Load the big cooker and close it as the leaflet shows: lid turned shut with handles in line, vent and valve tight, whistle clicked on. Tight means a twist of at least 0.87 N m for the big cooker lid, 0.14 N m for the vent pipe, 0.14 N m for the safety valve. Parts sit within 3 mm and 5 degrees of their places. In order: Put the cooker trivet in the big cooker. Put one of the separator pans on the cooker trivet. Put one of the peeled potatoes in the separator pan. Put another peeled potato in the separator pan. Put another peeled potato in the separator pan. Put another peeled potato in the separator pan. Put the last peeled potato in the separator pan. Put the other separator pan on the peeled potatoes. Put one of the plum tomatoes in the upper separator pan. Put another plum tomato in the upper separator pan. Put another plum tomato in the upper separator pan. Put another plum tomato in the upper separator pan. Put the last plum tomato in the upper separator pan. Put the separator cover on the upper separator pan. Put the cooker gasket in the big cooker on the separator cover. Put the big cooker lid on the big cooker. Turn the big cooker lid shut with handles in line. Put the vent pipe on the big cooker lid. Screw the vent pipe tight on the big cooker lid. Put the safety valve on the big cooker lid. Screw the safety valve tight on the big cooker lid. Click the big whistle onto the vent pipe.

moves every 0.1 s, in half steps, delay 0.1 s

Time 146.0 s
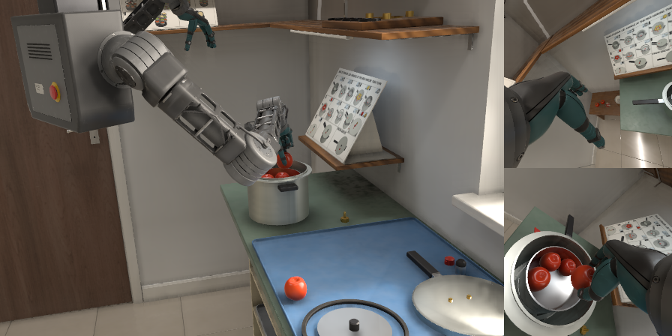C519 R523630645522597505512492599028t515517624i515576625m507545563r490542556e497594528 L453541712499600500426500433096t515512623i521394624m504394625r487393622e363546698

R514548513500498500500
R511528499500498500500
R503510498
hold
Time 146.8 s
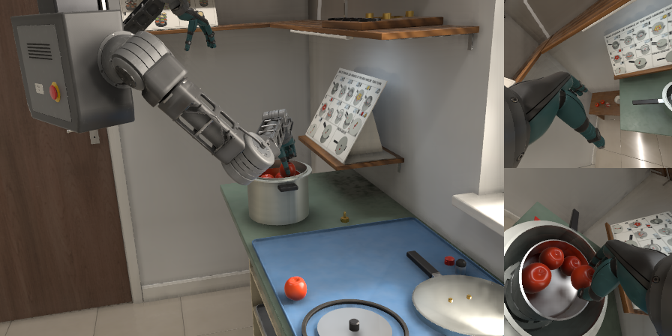C519 R525639648522597506509492599028t515517624i515576625m507545563r490542556e495595532 L454541712500600500426500433096t515512623i521394624m504394625r487393622e363546698

R514544492
R510546497
R504538500
R500528500
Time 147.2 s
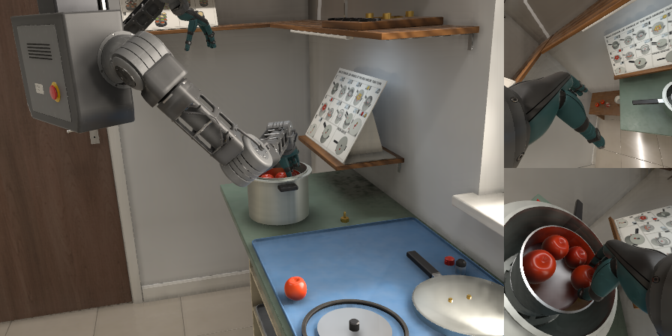C519 R528648647521597506509492599028t515517624i515575625m507545563r490542556e494596533 L453541711499600500426500433096t515512623i521394624m504394625r487393622e363546698

R502514499t501513498i501488498r500501499
hold
R500500500
R500500500
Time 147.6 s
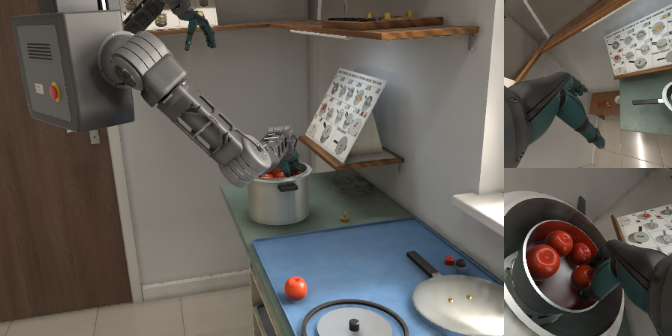C519 R528650647522597506509492599028t515517624i515575625m507545563r490543555e493596533 L454541712500600500426500433096t515512623i521394624m504394625r487393622e363546698

Rt501509499i501491499
Rt500503500i500497500
Rt500499500i500501500
Rt500497500i500503500
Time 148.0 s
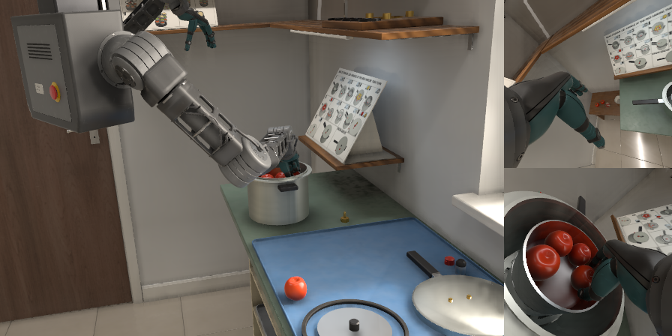C519 R528650647522597506509492599029t514516624i514577625m507545563r490543555e493596533 L454541712500600500426500433096t515512623i521394624m504394625r487393622e363546698

Rt500496500i500504500
hold
hold
Rm500499504r500498504
Rm500498507r500497506
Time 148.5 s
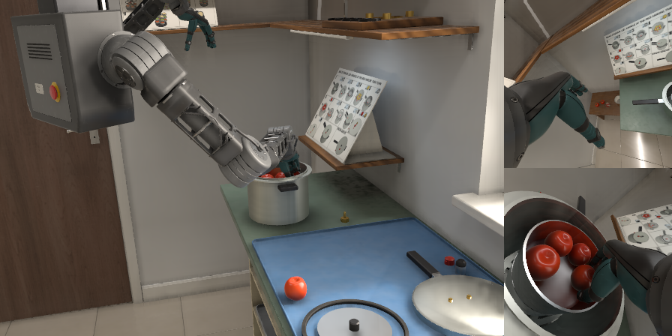C519 R528650647522597506509492599035t514513624i514580625m507545563r490543555e493596533 L454541711500600500426500433096t515512623i521394624m504394625r487393622e363546698

Rt501500500m500498507r500498508
R500498500m500500506
R498480501m500501504r500500504
R496456500m500501503
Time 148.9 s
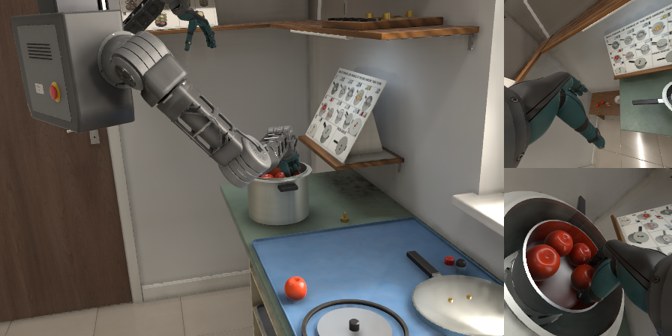C519 R528650647522597506509492599034t515512624i514580625m507543571r490540563e493596533 L454541711500600500426500433096t515512623i521394624m504394625r487393622e363546698

R486436499i501500500r500500502
R477430497
R495440482
R521456465
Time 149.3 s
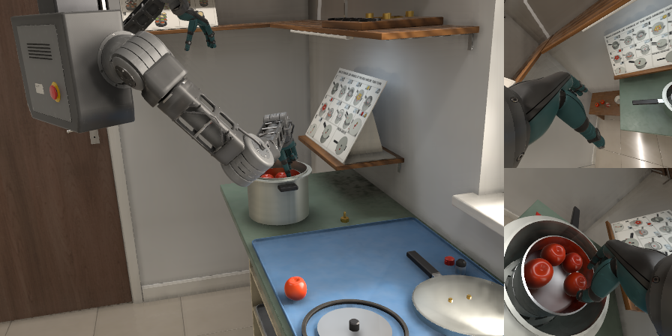C519 R524636646522597507509491599035t515512624i515580625m507544574r490540566e496594530 L453541712500600500426500433096t515512623i521394624m504394625r487393622e363546698

R533472461
R527484471
R514494485
hold
